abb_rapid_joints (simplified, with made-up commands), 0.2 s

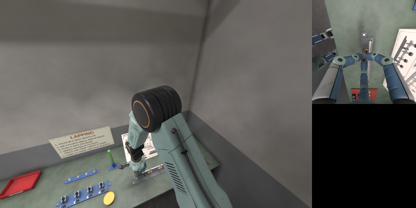R joints 0 27 123 0 22 49, 387 2 102, 0 0 -100, 67 -74 0, 10, tips 0 -13 146, 11 6 146, -11 7 146. Torso joints 288. Base. Camera 41 152 800, 67 -56 -49, -64 -77 0
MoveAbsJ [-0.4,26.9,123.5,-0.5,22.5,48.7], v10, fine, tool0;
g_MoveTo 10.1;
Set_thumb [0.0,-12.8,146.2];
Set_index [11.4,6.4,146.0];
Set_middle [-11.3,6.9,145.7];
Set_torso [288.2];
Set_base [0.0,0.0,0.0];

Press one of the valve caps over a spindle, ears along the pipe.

MoveAbsJ [-0.4,28.2,123.5,-0.5,21.1,48.7], v50, fine, tool0;
g_MoveTo 0.0;
Set_thumb [0.0,-3.0,141.2];
Set_index [-1.6,-0.7,138.2];
Set_middle [1.4,0.0,138.0];
